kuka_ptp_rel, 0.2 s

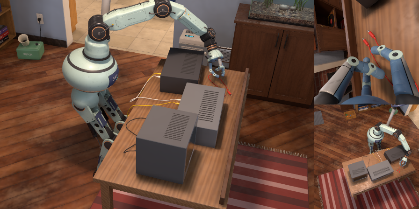R joints -26 58 65 -64 54 -66, 679 152 98, 50 -52 -69, -48 50 -72, 29, tips 0 28 102, 17 10 147, -17 10 146. Torso joints 276. Base. Camera 875 -1885 1307, -22 78 -58, 95 30 3

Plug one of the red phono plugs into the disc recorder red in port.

PTP_REL {A1 2.57, A2 5.24, A3 -6.16, A4 1.63, A5 1.28, A6 -0.20}
GRIP(29.1)
